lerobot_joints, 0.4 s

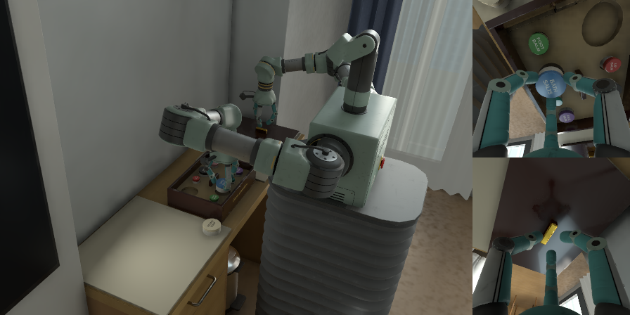R joints 93 70 -106 86 -116 92 -102, 465 -510 71, 0 0 -100, 0 -100 0, 32, tips 0 -24 147, 21 12 146, -20 12 147. L joints 98 10 -109 109 116 -84 -46, 402 -17 86, 0 0 -100, 98 21 0, 44, tips 0 29 146, 27 -15 146, -26 -15 146. Torso joints 361. Base. Camera -150 1165 985, 34 -78 -52, -90 -42 5
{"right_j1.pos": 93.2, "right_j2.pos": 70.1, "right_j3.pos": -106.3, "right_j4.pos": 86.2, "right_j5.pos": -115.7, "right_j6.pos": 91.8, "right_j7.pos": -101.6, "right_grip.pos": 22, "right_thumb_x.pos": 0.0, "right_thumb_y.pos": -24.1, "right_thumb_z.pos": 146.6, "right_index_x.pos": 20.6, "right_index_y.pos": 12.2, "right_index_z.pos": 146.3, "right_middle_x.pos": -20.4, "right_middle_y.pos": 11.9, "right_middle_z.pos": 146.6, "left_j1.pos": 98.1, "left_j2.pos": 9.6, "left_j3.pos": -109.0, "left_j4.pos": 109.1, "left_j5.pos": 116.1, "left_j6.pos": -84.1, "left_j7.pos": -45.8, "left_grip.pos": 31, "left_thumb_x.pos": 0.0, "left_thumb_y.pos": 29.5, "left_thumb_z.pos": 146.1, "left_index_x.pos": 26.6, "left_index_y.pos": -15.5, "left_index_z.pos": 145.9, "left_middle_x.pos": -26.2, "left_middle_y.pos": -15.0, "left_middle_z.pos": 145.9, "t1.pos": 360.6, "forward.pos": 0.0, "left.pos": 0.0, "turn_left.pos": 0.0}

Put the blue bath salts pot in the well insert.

{"right_j1.pos": 93.2, "right_j2.pos": 70.1, "right_j3.pos": -106.2, "right_j4.pos": 86.2, "right_j5.pos": -115.6, "right_j6.pos": 91.8, "right_j7.pos": -101.7, "right_grip.pos": 23, "right_thumb_x.pos": 0.0, "right_thumb_y.pos": -23.8, "right_thumb_z.pos": 147.3, "right_index_x.pos": 21.3, "right_index_y.pos": 13.0, "right_index_z.pos": 146.5, "right_middle_x.pos": -19.9, "right_middle_y.pos": 12.1, "right_middle_z.pos": 146.0, "left_j1.pos": 97.6, "left_j2.pos": 9.2, "left_j3.pos": -109.3, "left_j4.pos": 108.7, "left_j5.pos": 115.4, "left_j6.pos": -84.0, "left_j7.pos": -45.7, "left_grip.pos": 21, "left_thumb_x.pos": 0.0, "left_thumb_y.pos": 20.7, "left_thumb_z.pos": 142.7, "left_index_x.pos": 15.5, "left_index_y.pos": -9.1, "left_index_z.pos": 141.6, "left_middle_x.pos": -15.1, "left_middle_y.pos": -8.6, "left_middle_z.pos": 141.5, "t1.pos": 360.6, "forward.pos": 0.0, "left.pos": 0.0, "turn_left.pos": 0.0}
